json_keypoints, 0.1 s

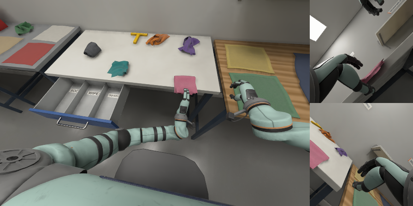R 480 -266 928, 58 0 -82, 82 1 58, 25, tips 12 21 104, 18 58 105, 3 58 105. L 506 -83 816, 96 1 -28, -28 0 -96, 63, tips 13 -1 105, 17 -76 106, 4 -76 105. Base. Head 10 50. Camera 157 12 1305, 49 11 -87, 17 -98 -3
{"right": {"points": [411.1, -266.2, 1025.9, 461.6, -266.1, 914.8, 498.5, -265.9, 940.7], "thumb": [12.3, 20.8, 104.5], "index": [18.2, 58.5, 105.3], "middle": [3.1, 58.5, 105.3]}, "left": {"points": [390.5, -83.7, 849.6, 494.3, -83.1, 776.6, 517.3, -83.0, 856.3], "thumb": [13.0, -0.7, 104.9], "index": [17.3, -76.3, 105.5], "middle": [3.9, -76.1, 105.4]}, "base": [0.0, 0.0, 0.000], "head": [0.174, 0.872]}

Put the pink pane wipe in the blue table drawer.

{"right": {"points": [410.9, -266.3, 1025.9, 461.5, -266.1, 914.7, 498.6, -265.9, 940.8], "thumb": [12.4, 20.8, 104.5], "index": [18.1, 58.2, 105.3], "middle": [3.2, 57.8, 105.2]}, "left": {"points": [412.4, -83.4, 847.9, 517.5, -83.2, 777.9, 538.5, -83.8, 853.7], "thumb": [13.0, -0.7, 103.9], "index": [17.3, -75.3, 105.5], "middle": [3.9, -75.1, 105.4]}}
